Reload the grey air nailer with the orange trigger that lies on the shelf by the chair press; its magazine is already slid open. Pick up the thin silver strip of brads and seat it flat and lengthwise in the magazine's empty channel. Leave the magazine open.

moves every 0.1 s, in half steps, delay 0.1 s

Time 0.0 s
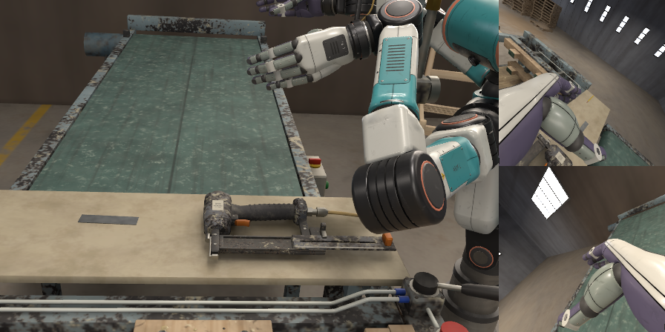C527 R513547559407528477474493596093t515490622i521603619m504605623r487605619l472601598e623559597 L512554466428539557560494580093t515510622i521397619m504395623r487394619l472398598e553578392

hold
Lm500501500
Li498500500m500515501r500508502l500502501
Li496500500m500539494r500536501l501519507
Li495500500m501558477r501558485l504543503
Lm502552466r503561465l509561482
Lm502531470r504540462l509549468
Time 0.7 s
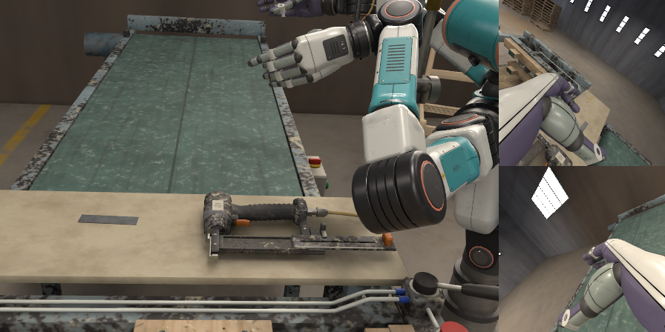C527 R513547559407528477474493596093t515490622i521603619m504605623r487605619l472601598e623559597 L512554466428539557560494580075t515510622i517397619m505444612r487441615l474428605e553578392

Li499500500r503517471
Lm501503493r501503489l503508483
Lr500501494
L482514503498496494500t500496500i500503501r500501497l501501497e508486496
R498500504 L454536506495492486500t500492500i500506502r500501497e520466493
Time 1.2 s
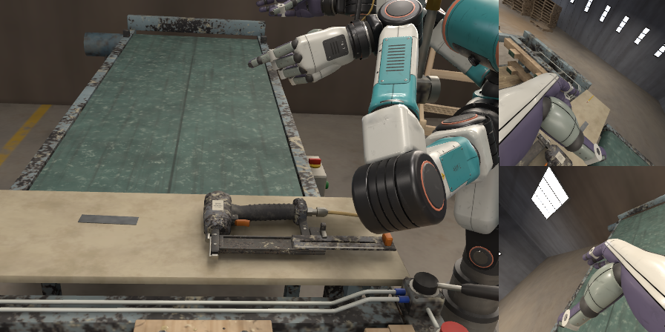C527 R513548559407528477474493596093t515490622i521603619m504605623r487605619l472601598e623559597 L512555466428540557560494580065t515510622i516397619m506464587r491468580l481468572e553578392

R494500506 L438548509493488482500t500490500i500509503e508464502
R494498506 L431552511493486480500t500489500i499510503e493462516
R494498506 L427552513491486476500t500490496i499510497e501434520
R494498506 L425552511491484474500t500489489i499511491e509404530
R494498508 L425550513489482474500t500490487i501511485e494408548
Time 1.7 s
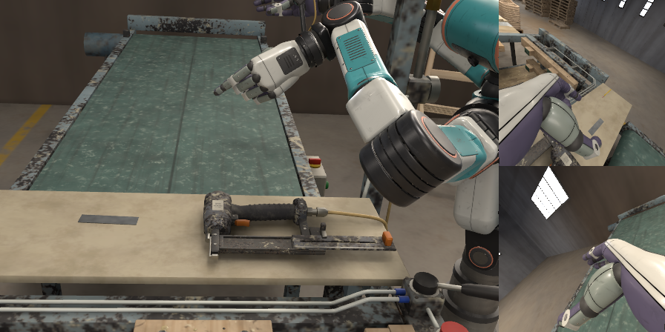C527 R511547560407528477474493596093t515490622i521603619m504605623r487605619l472601598e623559597 L493569469432558544548490587042t515494620i515411621m506464587r491468579l481468571e554566394

R492500510 L421552513489482472500t501491488i502510486e477426563
R490502510 L419554515489482470500i501504493e467440573
R492498508 L421550513489482470500t501495496i501504496
R492498508 L423550513489482470500t500499500i500499500
R490500510 L421554511489482470500t500493499i501506498m500501498r500501497l501500499
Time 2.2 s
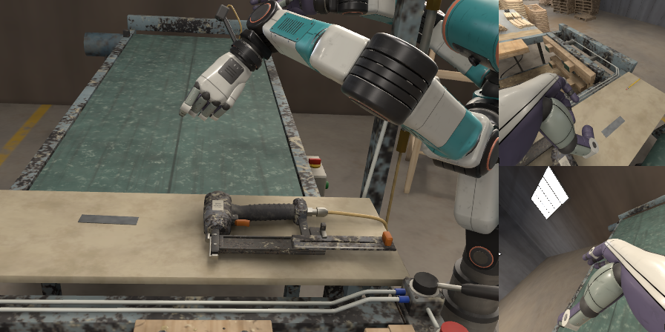C527 R509547563407528477474493596093t515490622i521603619m504605623r487605619l472601598e622560596 L472585472445580526528489595024t517482606i516422606m506464587r491468579l481468571e548546412

R490500510 L419556511489482470500t500498500i500502500m499500500r500500499l501500500
R492498508 L417558512489480472500t500496499i500505499m500500499l501500500e441514610
R492498508 L417560512489482472500t501491497i502510497m500501497r500501496l501500497e439534615
R492500508 L421562511491484474500t500500499i500501500m500500501r500501500l500500501e445548616
R494500506 L429560511493486478500i499497501r500500501
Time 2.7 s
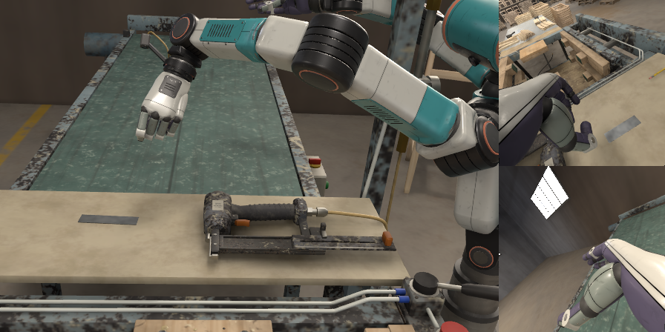C527 R506548565407528477474493596093t515490622i521603619m504605623r487605619l472601598e621560596 L450602475468594508508494599012t517475605i518430604m506464584r491469576l482468568e533546442

R494498506 L442558509495488484500l500499502
R494498506 L452556506496492490500t500503500
R494498504 L466550503498496494500i500499500
R496498504 L480542501
L492524500
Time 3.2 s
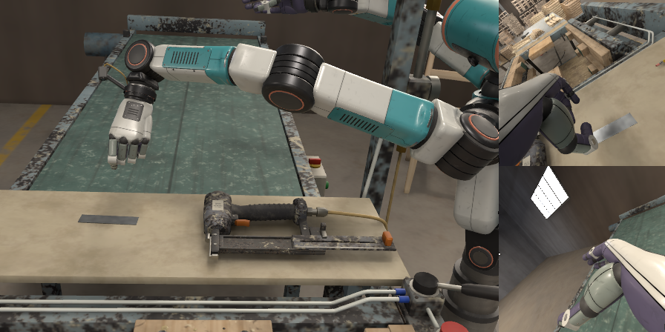C527 R504547567407528477474493596093t515490622i521603619m504605623r487605619l472601598e621561596 L437619477480598503499497600020t517479605i517425605m506464587r491469579l482467570e523565467

L498506500500502502500
hold
R500500500
hold
hold
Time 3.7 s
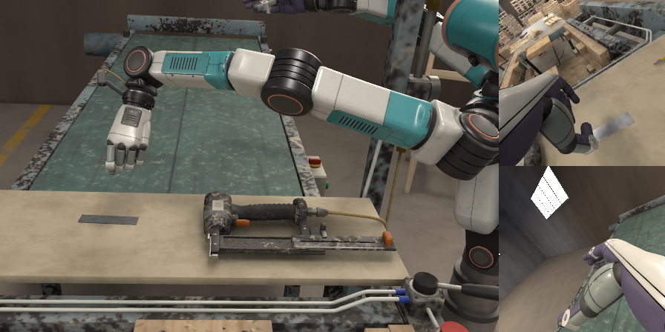C527 R504548567407528477474493596093t515490622i521603619m504605623r487605619l472601598e620561596 L437621477479598503500497600020t517479605i517425605m506464587r491469579l482467570e522567468

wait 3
R500502500 L502502500
R500518502e492528506 L500516500e502506510
R498538502e486556509 L500536500e501514516
R496552504e483568511 L498548502498500500500e499522514
R500546500500500500500e485566511 L500548500e498524510
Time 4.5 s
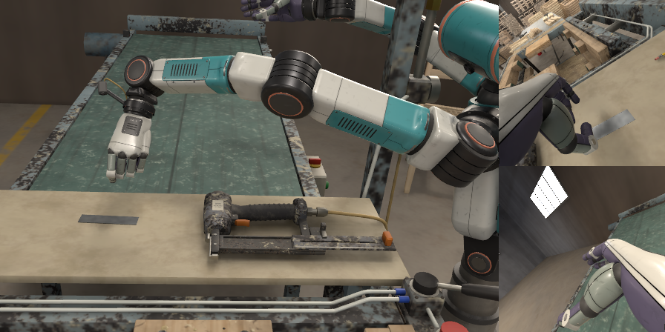C527 R503554568407528477474494596093t515490622i521603619m504605623r487605619l472601598e619568597 L436627477480598502500498600020t517479605i517425605m506464587r491469579l482467570e522568470

R504540496e485560511 L502542498e498522508
R504532498e488550509 L502532498e500516504
R504516498e492532506 L502516498502500500500
R504500494
L504494498
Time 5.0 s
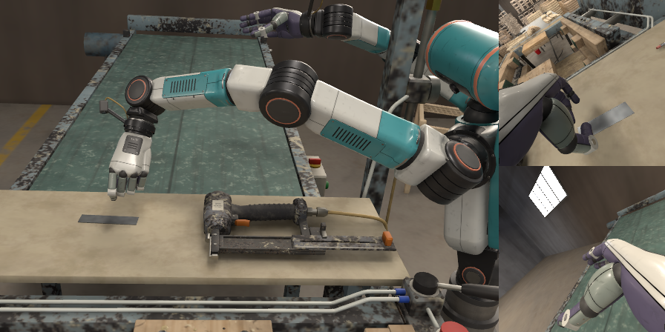C527 R503563568407528477474494596093t515490622i521603619m504605623r487605619l472601598e615582599 L436636477479598503500497600020t517479605i517425605m506464587r491469579l482467570e522573471

hold
R500504502
hold
R502498500 L494512500498500500500
L482542505496500498500
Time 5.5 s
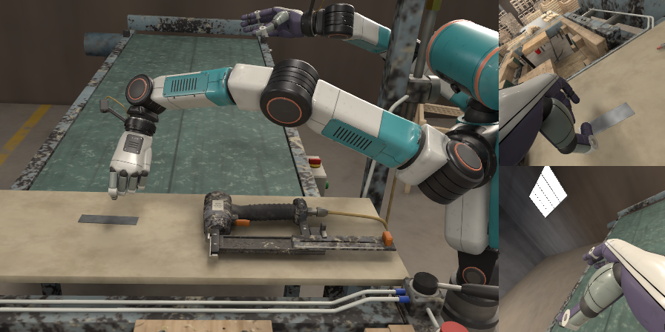C527 R504562567407528477474493596093t515490622i521603619m504605623r487605619l472601598e615582599 L437635477479598502500498600020t517479605i517425605m506464587r491469579l482467570e522573471

L476562507494500496500e477580527
L482562503494500496500e481580517
L492552498496500498500e487558513
L498538500e494536510
Re498506502 L500526502500500500500e494522506
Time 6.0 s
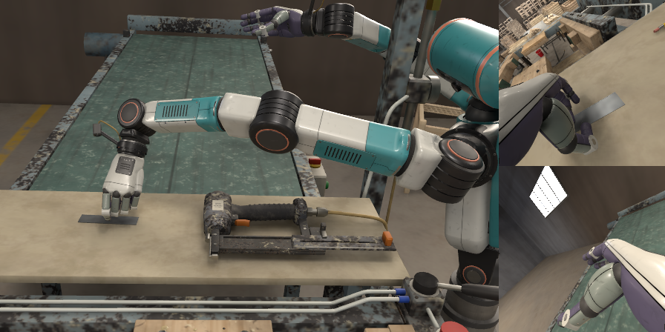C527 R504562567407528477474493596093t515490622i521603619m504605623r487605619l472601598e615581599 L433650477482598498500502600020t517479605i517425605m506464587r491469579l482467570e518590477

L500514500
hold
L500496500500500500500
hold
hold
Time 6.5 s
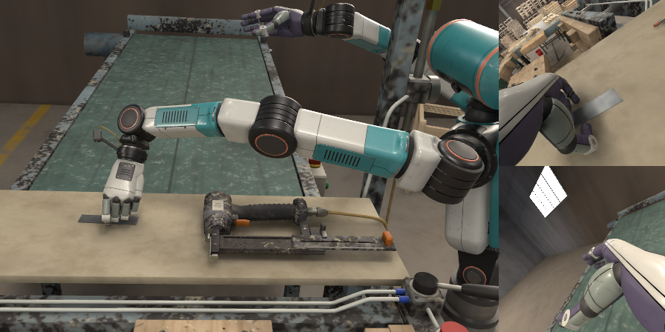C527 R504562567407528477474493596093t515490622i521603619m504605623r487605619l472601598e615582599 L432653477483598498500502600020t517479605i517425605m506464587r491469579l482467570e518593477

L502500500
L502502500
L500504500
L500508500
hold
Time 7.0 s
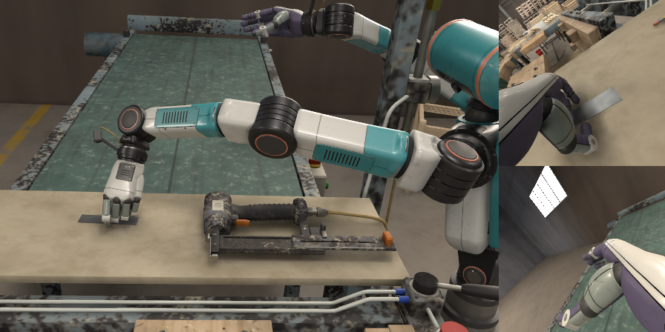C527 R504562567407528477474493596093t515490622i521603619m504605623r487605619l472601598e615582599 L432653478482598498500502600019t516479605i517425605m506464587r491469579l482467570e518593478

L500508498
Lt500497499i500503500
Lt501495499i501505500
hold
Lt501496500i501505500
Lt500497500i500505500
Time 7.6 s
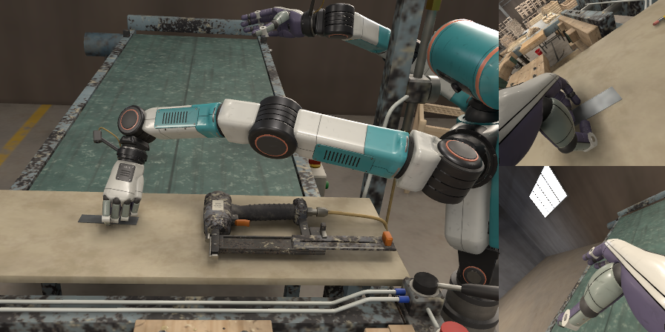C527 R504562567407528477474493596093t515490622i521603619m504605623r487605619l472601598e615582599 L432653478482598498500502600014t517475604i518429605m506464587r491469579l482467570e518593477

Lt500497500i500505500
Li500505500
Lt500497501i500505500
L502506500t500502501i501505500
Lt500501500i500501500r500500499
Lt500498499i500503498m500500498r500501498l501501499
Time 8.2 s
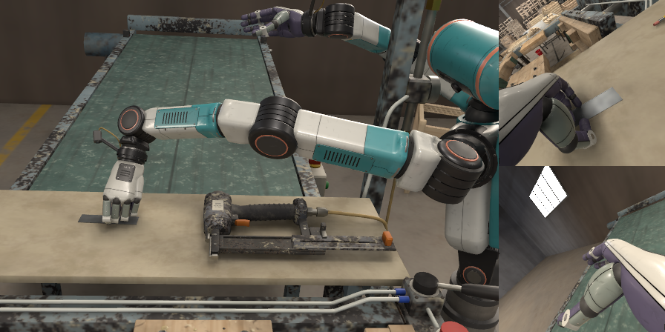C527 R504562567407528477474493596093t515490622i521603619m504605623r487605619l472601598e615582599 L432653478482598498500502600009t517473604i518435605m506464587r491469579l482467570e518593477

Lt500495499i501504498m500502496r500501496l501501496
Lm500502496r500501496l502501496
Li501506498m500502496r500501496l502500496
Lm501502496r500501496l502500496
Lm501502496r500501496l501501496
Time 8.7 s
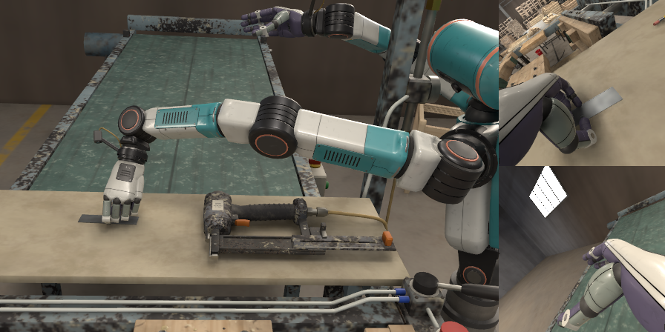C527 R504562567407528477474493596093t515490622i521603619m504605623r487605619l472601598e615582599 L432653478482598498500502600007t518472604i518434605m506466583r491470575l483468566e518593477

Lm500501496r500501496l501501496
L500504498m500501496r500501496l500501496
L500500498m500501496r500501496l500500497
L502490498m500501496r500501496l500500497
L502472498m500501496r500500496
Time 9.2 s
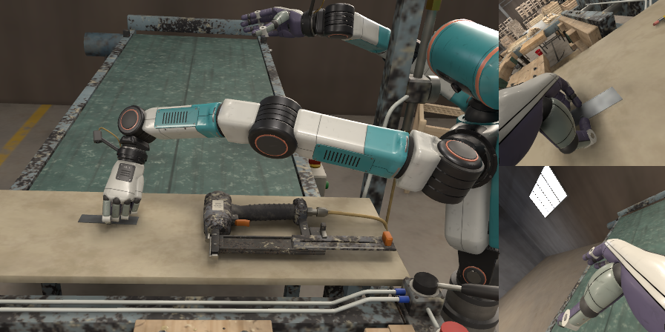C527 R504563567407528477474494596093t515490622i521603619m504605623r487605619l472601598e615582599 L432653478483598498500502600006t518472604i518434605m507468577r492471569l483470559e518593477

L508452498m500500497r500500496
L520434495t499499498i500504498m500499498l500500501
L537430488m500498501r500499499l500500503e513422442
L559442481m500498503r500499501l500500505e518420415
L577456477m500499504r500499502e524428399
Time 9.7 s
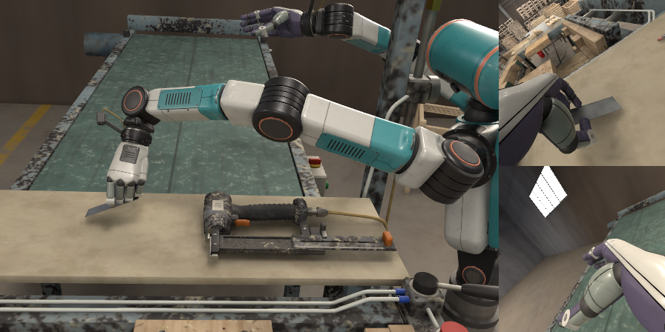C527 R503563568407528477474494596093t515490622i521603619m504605623r487605619l472601598e615582599 L437640476482598498500502600006t518472604i518434605m507468573r492471566l483469558e520580470

L591468474500498500500e530440397
L601478472t500498499i501505498e534452403
R500500500 L605490471t500497499m500500499r500500498l501499500e538458416
L605496471500498496500m500500498r500500496l501499499e537468424
L605500469500496496500t500496498i501506497m500500496l501500498
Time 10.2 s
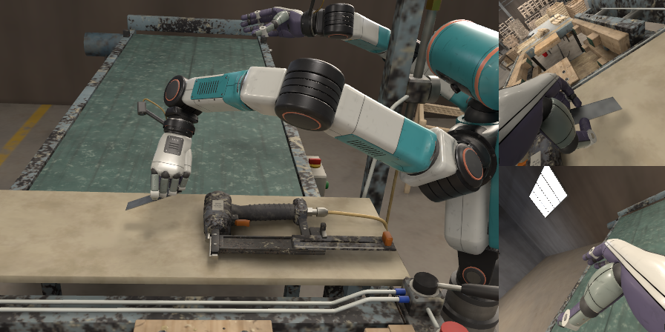C527 R504563567407528477474494596093t515490622i521603619m504605623r487605619l472601598e615582599 L461632469481598498499502600007t518472604i518434605m507467576r492470569l483469561e529563443

L605504469m500501496r500500496l501500498
L605506471m500501496r500500496e539484442
L603508470498496498500l500500499e542476454
L603510468e540484454
L597514470e540484460
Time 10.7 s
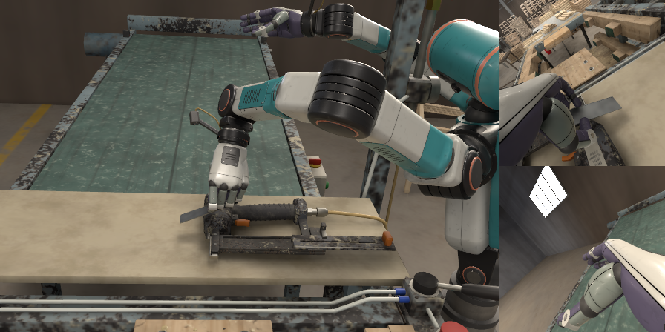C527 R504563567407528477474493596093t515490622i521603619m504605623r487605619l472601598e615582599 L490633461482598498497502600006t518472604i518434605m507468571r492471565l483469558e540558425

L587516472e535486470
L575518477e525494473
L557524482e513502481
L539524488
L520514493500498498500t499497498
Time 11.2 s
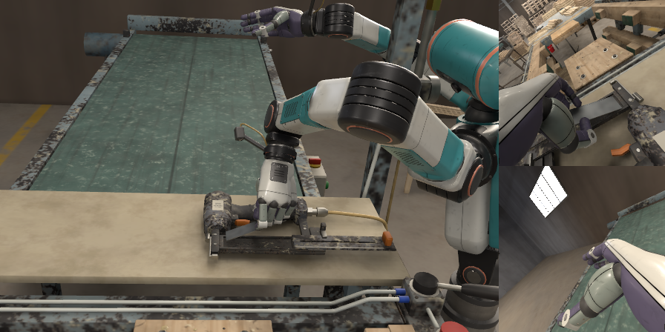C527 R504562567407528477474493596093t515490622i521603619m504605623r487605619l472601598e615582599 L512638455482598498497502600006t518472604i518434605m507468570r492471564l483469557e548556416

Lt499499499i501504498m500499502r499500500l501500502
Lm500499504r499500502l501500504
Lm500499506r499500503l501500505
Lt499499499r500500503
L496500496
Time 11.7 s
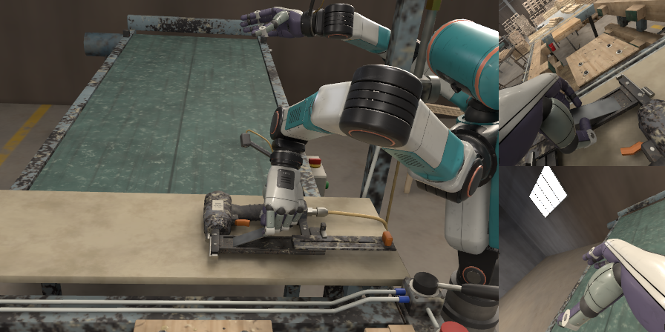C527 R503563567407528477474493596093t515490622i521603619m504605623r487605619l472601598e615582599 L515640454483598498496502600006t518472604i518434605m507467574r492471567l483470560e548557415

L492500494
L490502496m500500502l501499502
L492506498
L494510498
L498514498
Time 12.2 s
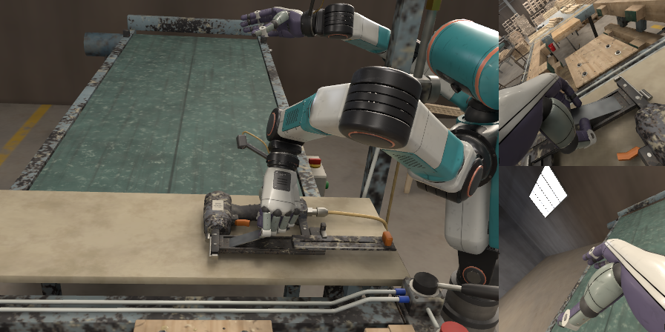C527 R504563567407528477474493596093t515490622i521603619m504605623r487605619l472601598e615582599 L513641453483598497496502600007t517472604i518434605m507467578r492470570l483469562e548557415

L502516500
L504516500
L502514500
L502510500
L502504500
